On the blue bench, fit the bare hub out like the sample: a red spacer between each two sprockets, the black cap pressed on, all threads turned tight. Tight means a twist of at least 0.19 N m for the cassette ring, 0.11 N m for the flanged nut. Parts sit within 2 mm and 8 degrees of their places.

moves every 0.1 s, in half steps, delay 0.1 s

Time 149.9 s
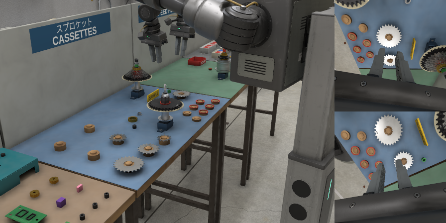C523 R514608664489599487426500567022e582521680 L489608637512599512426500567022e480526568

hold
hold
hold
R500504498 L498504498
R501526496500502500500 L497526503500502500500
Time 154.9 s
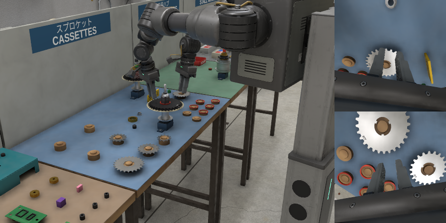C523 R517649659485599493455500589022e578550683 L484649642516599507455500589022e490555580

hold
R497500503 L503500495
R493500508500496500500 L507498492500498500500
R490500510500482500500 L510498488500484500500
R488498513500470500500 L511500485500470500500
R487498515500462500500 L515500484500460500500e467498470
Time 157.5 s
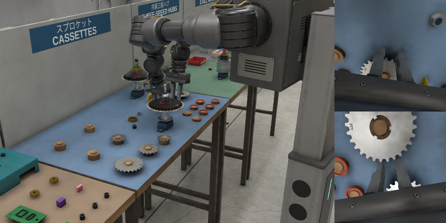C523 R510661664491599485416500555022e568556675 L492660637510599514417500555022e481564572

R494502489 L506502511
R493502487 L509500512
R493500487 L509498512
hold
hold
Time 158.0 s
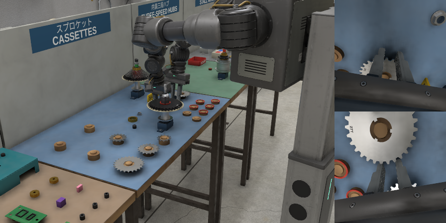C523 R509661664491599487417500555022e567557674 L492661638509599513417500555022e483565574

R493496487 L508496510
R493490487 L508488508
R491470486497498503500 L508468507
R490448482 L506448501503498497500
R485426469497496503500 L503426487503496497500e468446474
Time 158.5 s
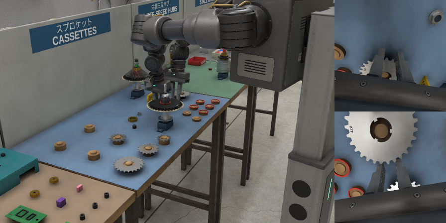C523 R509658663492599487417500555022e567555675 L492658637508599513416500555022e482563573

R480414455497492503500 L500412473503494497500
R474408446497490503500 L496406464503492497500
R473410442496490501500e486436481 L495410460503490497500
R473408440496490501500 L495408458503490497500
R475408440497488503500 L495406458503490497500
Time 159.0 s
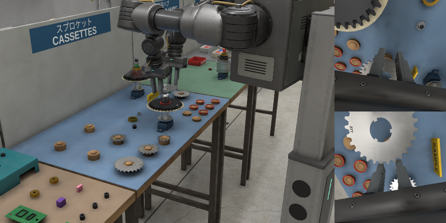C523 R505638655493599487413500550022e566541673 L490638628507599513413500549022e473549564

R475408440497488503500 L495406460503490497500
R475412442497488503500 L495410460503492497500e474438446
R475420444496490501500 L496418464503492497500
R479432449496492501500 L497430470503494497500
R483446459 L498446480
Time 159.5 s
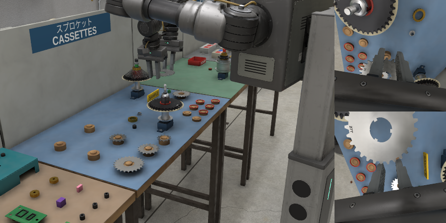C523 R500617644494599487410500543022e563527666 L487617616506599514410500543022e465535551

R489464468 L500462492e495470477
R493480477 L504478501e499478488
hold
hold
hold
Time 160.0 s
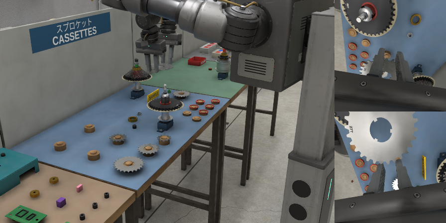C523 R499611640494599486409500542022e562522663 L486611612506599513409500542022e464529546

hold
L506496511506500499500 B500500505
B500500519
R495498487 B500500537
R492498483 L503496505 B500500552
R489498480 B500500557
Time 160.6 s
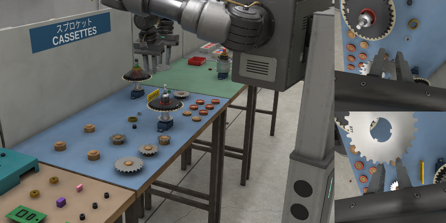C523 R495611636494599486407500537022e555522661 L483611606505599514407500537022e464529538

B500500554
B500500541
L508496517504500499500 B500500522
R503496495 L509496521
R503498495
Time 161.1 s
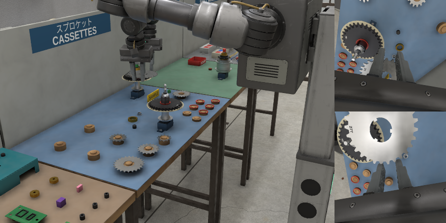C523 R480611615497599486402500521022e536522651 L473611584503599515402500521022e467529515

L506496517
hold
hold
hold
hold
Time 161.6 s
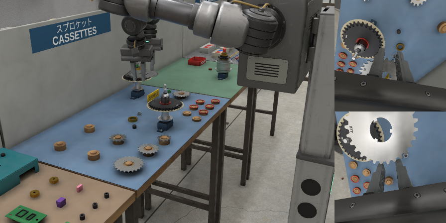C523 R480611616497599485402500521022e537522652 L474611585503599515402500521022e467529516

hold
hold
hold
hold
hold
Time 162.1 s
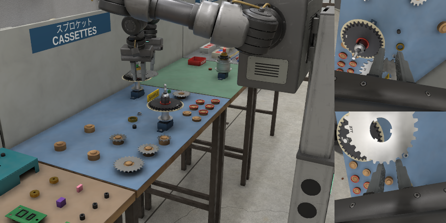C523 R481611616497599485402500521022e537522652 L474611585503599515402500521022e467529516

hold
R531500481 L536500506
R563502472 L571502499
R589508466 L596506491
R593512465494498501500 L600512490
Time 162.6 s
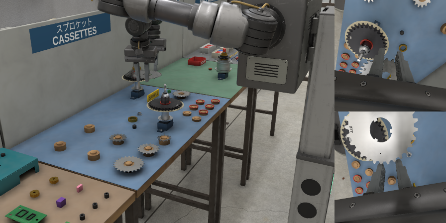C523 R486612615497599485402500521022e539522655 L479612584503599515402500521022e467529515

R571526470 L577526497
R540540477 L548540504
R515550482e495530507 L520548508
R501552485 L506552509e495536505
R499550486496498501500 L504550509506498499500e497536507
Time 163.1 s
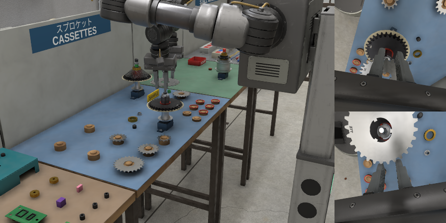C523 R501619611497599485402500521022e542527663 L495619581503599515402500521022e466535518

R501546485 L506546511e497534505
R501538487 L506534511e499530504
R499526488 L505524511
R497516486 L501514512
R497508486 L503508512504500499500
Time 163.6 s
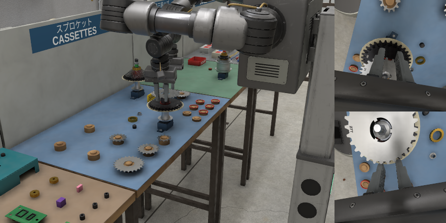C523 R501630611497599485402500520022e540534663 L495630581503599515402500520022e466542519

R499506486 L503504512
R499504486 L505502511
hold
hold
L503498512
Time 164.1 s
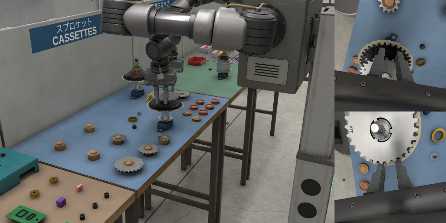C523 R501632611497599485402500520022e540535662 L495632580503599515402500520022e466544520

hold
hold
R499500488
R499508488 L503506514
R499518488 L503516514
R499524488 L503524512
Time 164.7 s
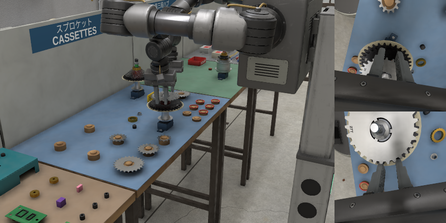C523 R501633611497599485402500520022e540536662 L495633581503599515402500520022e466545520

R497524486 L503522512
R499518486 L503516512
R499510488 L502506510
R501502494 L503500503
R502498500 L502498498
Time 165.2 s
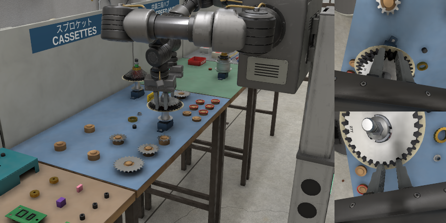C523 R501638611497599485402500520022e539540662 L495638581504599515402500521022e466549520

R503496505496500501500 L498496492
R503494512 L497494488
R503482514 L497482486
R507474515 L496476482
R529484520500502500500 L485490458500502500500
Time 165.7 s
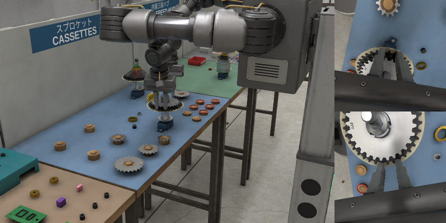C523 R502637613497599483402500520022e541539665 L494636579504599517402500520022e465548517

R555504525502508500500 L472514430
R574524531508520498500e529506537 L463532406496506501500e489512412
R581538535511532495531e526514533 L458538394492512502540
R584548537511538495500e522528528 L457538389488516503540
R586552538511540494500e520532524 L457540389488516503540
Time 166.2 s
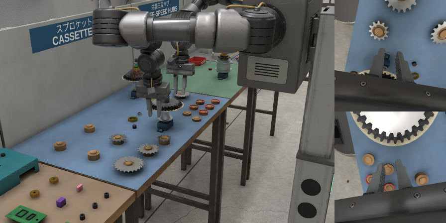C523 R515638620496599488405500532022e547539673 L487639561504599514403500525025e462549500

R582554537511540494500e517536521 L458538391489516505540
R581554535511538494500 L455538389489516505540
R570554530511534494500 L455538389491514504540
R557548524509526494500 L456536393491514504527
R536542515505516495500 L460534402491512504500
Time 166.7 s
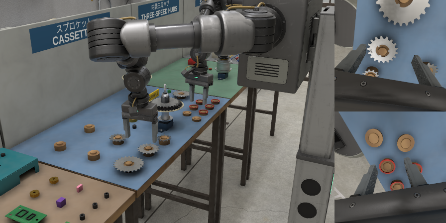C523 R535652629498600498421500562053e552548678 L476649534502600505407500538098e463552477

R518530506 L467528417493510504500
R507518503 L474522438e514502452
R502506502 L483514459
L491506479
R500500500
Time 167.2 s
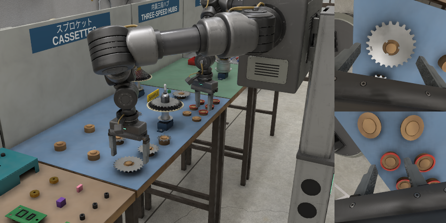C523 R540659631500600500426500567053e553554679 L469656515500600500410500544110e467554463

hold
hold
hold
R500510500
R500520500
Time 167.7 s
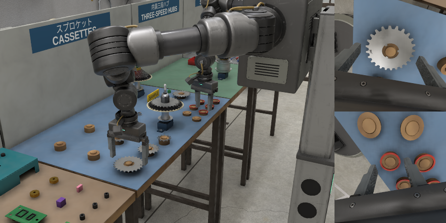C523 R540659631500600500426500567053e553554679 L468656514500600500410500544110e468555462

R500520500
R500512500 L500500500
hold
hold
R500500500
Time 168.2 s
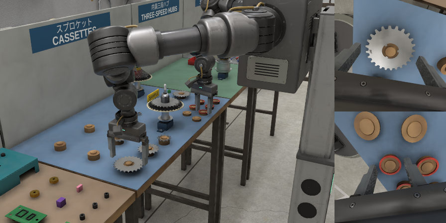C523 R540662631501600500426500567053e553557679 L468656514500600500410500544110e468555462

R500500500500500500460
R500500500500500500460
R500500500500500500460
R500500500500500500460
R500500500500500500490
R500500500500500500490
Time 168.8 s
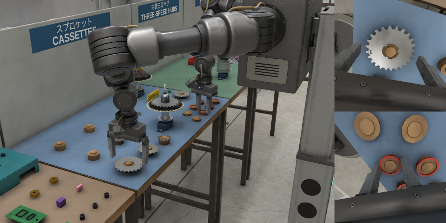C523 R540662631501600500426500567040e553558679 L468656514500600500410500544110e468555462

R500480498500500500490
R495446495
R485414487e488426492 Le500502500
R470400474e479410480
R455400461500500500500e472414465
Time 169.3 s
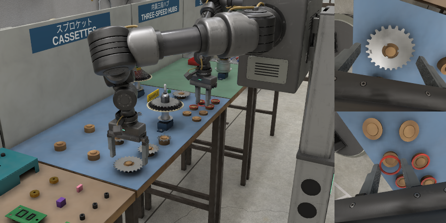C523 R538650629500600500426500567040e552550678 L468656514500600500410500544110e468555462

R445406453e467418454
R437414448
R433418445
R430424442
R427426438
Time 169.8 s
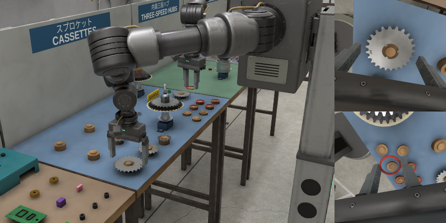C523 R523628617500600500426500567040e544530667 L468656514500600500410500544110e468555462

R425434437
R420440436e469458423
R422454435
R429472440
R447494454
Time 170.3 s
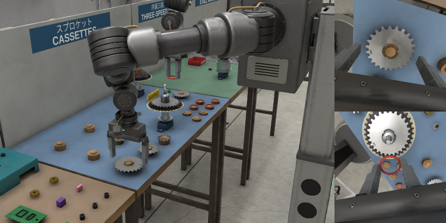C523 R504613601501600500426500567040e536519649 L468656514500600500410500544110e468555462

R468514476
R488520492
R498514500
hold
hold
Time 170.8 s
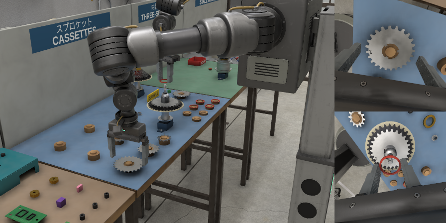C523 R498616596500600500426500567040e532522641 L468656514500600500410500544110e468555462

hold
R500524500 L500512500
R500548500 L500524502500502500500
R500560500 L500524502
R498554500 L498512502
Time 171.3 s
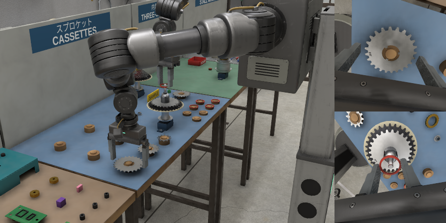C523 R498622596500600500426500567040e531525641 L469659514500600500410500545110e468556463

R500542502e493524495
R502528500 L500500500500500500460
R502514500 L502500500500500500460
R502510500 L500500500500500500460
R500506500 L500500502500500500460
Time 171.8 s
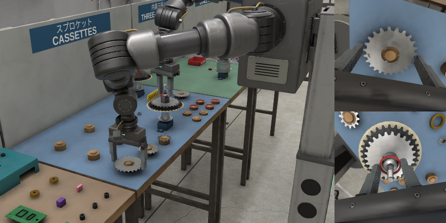C523 R498630596500600500426500567040e529531640 L468660514500600500411500545096e468557463

R500506500 L500500500500500500490
R500504500 L500500500500500500490
L500500500500500500490
hold
hold
hold
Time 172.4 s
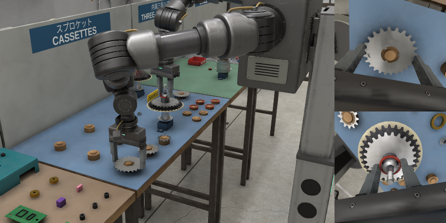C523 R498631596500600500426500567040e529532640 L468660514500600500411500545095e468557463

hold
R500510500
R500520500
R502526500
R500526500
R500520502
R500510502500500500514
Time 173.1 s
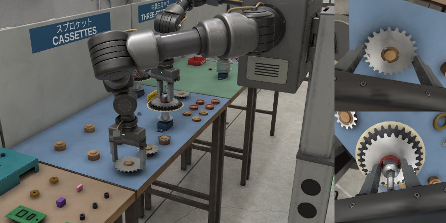C523 R498635596500600500426500567040e528536640 L468660514500600500411500545095e468557463

R500502500
hold
hold
R500498500 L502496500
R500484500 L502474502
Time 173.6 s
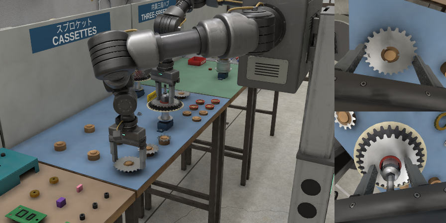C523 R498637596500600500426500567054e528537640 L468660514500600500411500545095e467557463

R503468503 L504448509
R512446516 L510424528500502500500e492452518
R524438534e514472517 L519416549500504500500e486446540
R540452561e536456562 L526416570500506500500
R553478585e547468582 L528424582500508500500
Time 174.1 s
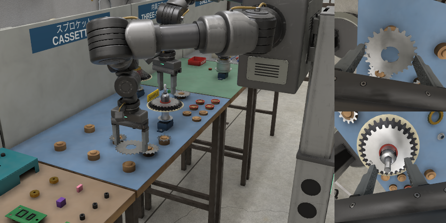C523 R501626600500600501426500567054e531531643 L471645521500600500411500546095e466549466

R560506597e553486593 L531434587498510500500
R562524597 L532438589498510500500
R561538591 L534444591500510500500e495442597
R558546588 L535446593502510498500e504438602
R555556584 L535450595500510500500e508446601
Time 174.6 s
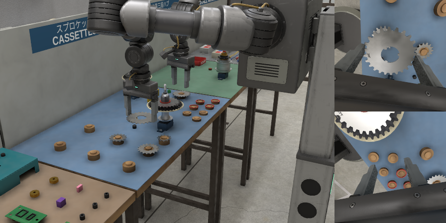C523 R515630623500600500426500567054e543529665 L479629543500600500415500553095e463537487

R555564582 L536452597500510500500e514458599
R550572577 L536456597500510500500
R546578568 L536458599502510500500
R536580553 L536462599502510500500
R525572538e532570532 L536466599500512500500
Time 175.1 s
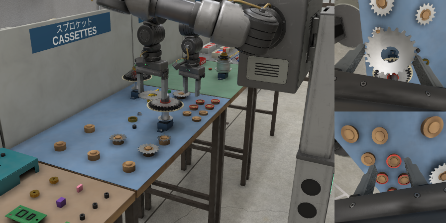C523 R528648642500600500426501567054e555541681 L488618567500600500420500560095e467526512

R515558521e523564520 L536470599500512500500
R508540508e510540508 L536476599500510500500
R502520502 L534488591502506500500
L529500576502504500500
L519516549
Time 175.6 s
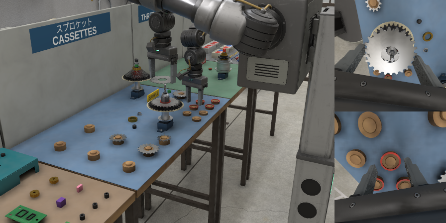C523 R530659646500600500426500567054e560553685 L496613591500600500425500567095e476523535

R498500498 L509522525
L502516508
hold
L500500498
hold
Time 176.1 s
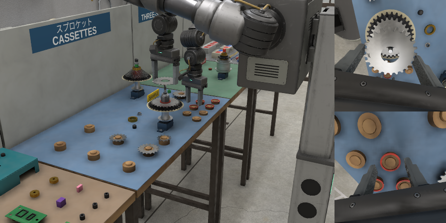C523 R530659646500600500426500567054e560553685 L498616596500600500426500567095e479526542

hold
R500510500 L500524500e499510506
R500520500 L498548500e498526511
R500520500 L500560500
R502512500 L500554500
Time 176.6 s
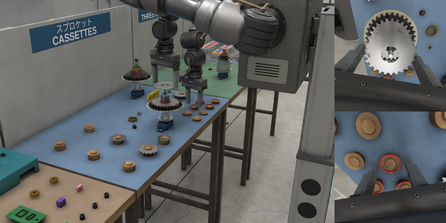C523 R530661646500600500426500567054e559554685 L498622596500600500426500567095e478528543

R500504500 L500540500
R502502500500500500460 L500528498
R502500500500500500460 L502516498
R502500500500500500460 L502510500
R500500500500500500460 L500506500
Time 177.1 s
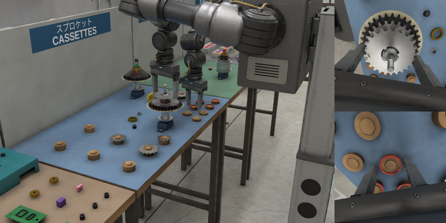C523 R530662646500600500426500567045e559556685 L498630596500600500426500567095e478535544

R500500500500500500460 L500504500
L500504500
hold
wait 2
L498502500
hold
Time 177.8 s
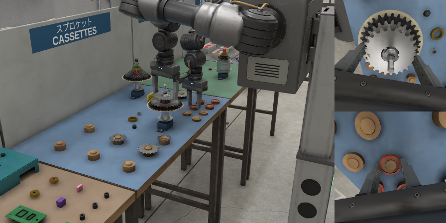C523 R530662646500600500426500567040e559556685 L498631596500600500426500567095e478536544

L500502498
hold
L502498500
hold
L500500502
L500500500
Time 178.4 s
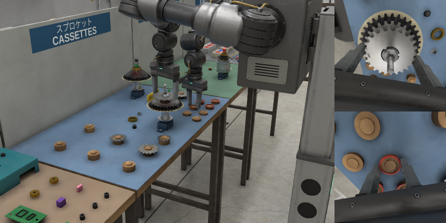C523 R530662646500600500426500567040e559556685 L498631596500600500426500567095e478536544

hold
hold
L500518500
L500534500
L500530500
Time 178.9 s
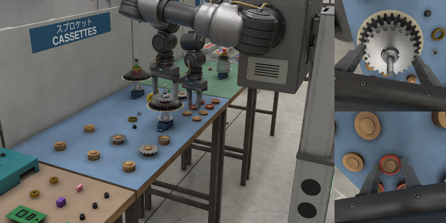C523 R530662646500600500426500567040e559556685 L498633596500600500426500567095e478537544

L500514500500500500515
L500504500
hold
hold
R500496500 L500498500
R497474497 L500484500
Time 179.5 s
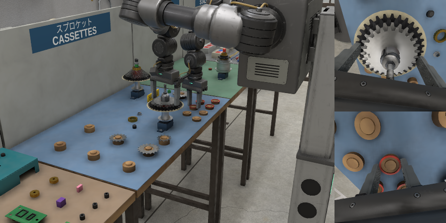C523 R530662646500600500426500567040e559556685 L498636596500600500426500567110e477540545

R494450491 L499470494
R482428473 L494462471
R472418455 L485468440e474468446
R462416439 L476488411e463480424
R458420431 L471510396500500500479e458500413
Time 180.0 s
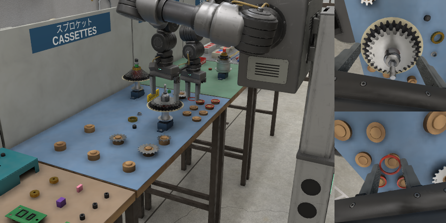C523 R527649642500600500426500567040e557547683 L497630591500600500426500567110e475535539

R456426430 L472530390e459516409
R456428432 L472538391e463522406
R454430430 L472544393e469528406
R454432428 L473548397
R453436424 L476554399
